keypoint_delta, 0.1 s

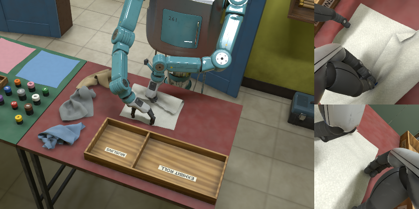R 3 1250 1155, 3 100 4, 94 -1 -34, 78, tips 15 0 125, 21 92 125, 6 95 125. L 60 1230 1291, 23 88 42, 42 -48 77, 0, tips 13 -47 123, 20 -53 125, 3 -50 125. Base. Camera 2025, 4 70 71, 100 -6 0

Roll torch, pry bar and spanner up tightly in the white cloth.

R500501499502500499494501501t500500500i500500500m498500500 L500502500t504485494i500514494m501504498
